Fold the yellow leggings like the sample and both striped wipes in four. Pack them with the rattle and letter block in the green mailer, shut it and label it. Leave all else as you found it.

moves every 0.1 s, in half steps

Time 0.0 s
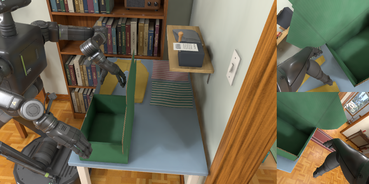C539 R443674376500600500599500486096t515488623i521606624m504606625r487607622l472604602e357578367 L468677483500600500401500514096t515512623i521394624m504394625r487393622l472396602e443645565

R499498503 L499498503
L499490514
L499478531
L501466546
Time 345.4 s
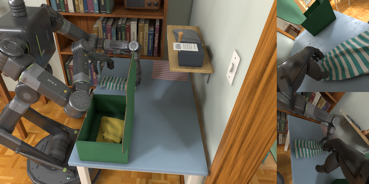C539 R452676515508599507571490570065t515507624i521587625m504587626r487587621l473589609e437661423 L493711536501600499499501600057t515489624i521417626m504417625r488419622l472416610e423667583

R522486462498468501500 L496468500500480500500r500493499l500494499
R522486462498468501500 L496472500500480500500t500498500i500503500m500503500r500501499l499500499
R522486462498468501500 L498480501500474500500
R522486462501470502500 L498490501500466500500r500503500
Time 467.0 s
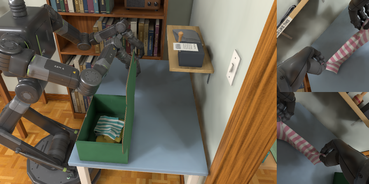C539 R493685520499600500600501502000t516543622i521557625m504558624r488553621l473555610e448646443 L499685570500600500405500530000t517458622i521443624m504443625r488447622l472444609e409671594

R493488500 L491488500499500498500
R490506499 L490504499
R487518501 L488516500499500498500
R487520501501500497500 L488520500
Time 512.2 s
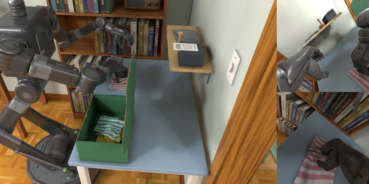C539 R470716548500600500517500598031t515525624i521570625m504571625r487568622l473570610e444650452 L481672583543588481419547536050t515486624i521421626m504421625r487420622l472418609e372673604

Rr500497500
Rt500505499r500497500l500497500
Rm500498500r500497500l500497500
Rt500498501i500499500m500499500r500499500l500499500
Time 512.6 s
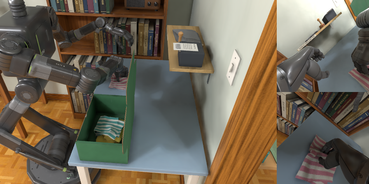C539 R470716548500600500517500598017t516535622i521565625m504567624r487564622l473566610e444650452 L481672583543588481419547536050t515486624i521421626m504421625r487420622l472418609e372673604

Rt499494502i500501501m500500501r500502500l500502500
Rt499492502i500503501m500501501r500505500l500505500
Ri500502501m500500501r500503499l500503500
Rt500495501
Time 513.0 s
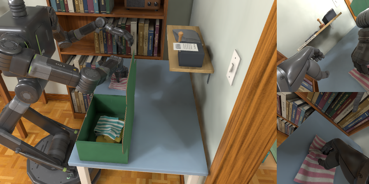C539 R470716548500600500517500598022t515529624i521566625m504567625r487567622l473569610e444650452 L481672583543588481419547536050t515486624i521421626m504421625r487420622l472418609e372673604

hold
Ri500502500
Rt500499500i500501500m500498500r500499500l500498500
Rt500501500i500499500r500498500
Rt500503500m500499500r500497500l500496500
Rt501507498i500497499r500494500l500495500
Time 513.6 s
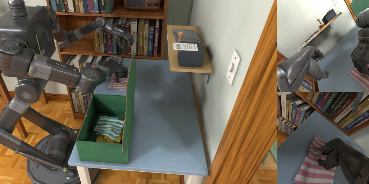C539 R470716548500600500517500598022t515528624i521565625m504566625r487565621l472567610e444650452 L481672583543588481419547536050t515486624i521421626m504421625r487420622l472418609e372673604

Rt501512497i500495498m500498499l500495500
Rt501508498i500496499
hold
Rt500506499i500496500m500498500
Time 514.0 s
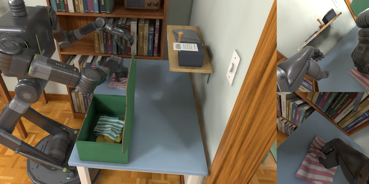C539 R470716548500600500517500598013t516535623i521562624m504564624r487561621l472563610e444650452 L481672583543588481419547536050t515486624i521421626m504421625r487420622l472418609e372673604

Rt500508498i500496499r500499500
Rt500507498m500498500r500498500l500499500
Rt500504499i500497499m500498500r500497500l500498500
Rm500498500
hold
Rt500503499l500499500
Rm500498500
